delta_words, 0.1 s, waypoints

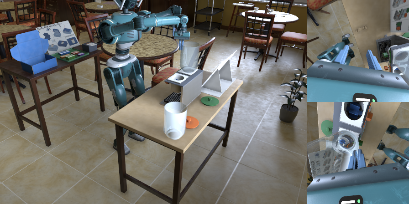R 207 618 1806, 0 100 -1, -100 0 7, 3. L 193 618 2128, 0 100 0, 42 0 -91, 55. Base. Camera 1009, 0 51 86, 100 -1 0

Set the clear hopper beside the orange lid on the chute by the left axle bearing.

R left 1 down 11 tipaway 0 close 3 L right 0 cw 1 B500500500
